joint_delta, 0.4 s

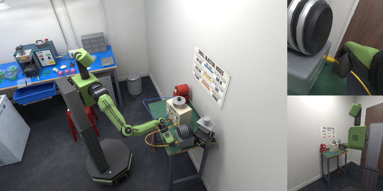R joints 1 51 79 -84 114, 384 -649 836, 19 -28 -94, -38 -90 19, 0, tips 16 37 105, 19 53 107, 7 45 63, -10 43 56. Torso joints 714. Base. Camera -264 -1254 2131, 42 63 -65, 79 -60 -7

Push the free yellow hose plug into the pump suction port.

R504499505503500500t505521486i504479485m500500500r500500500
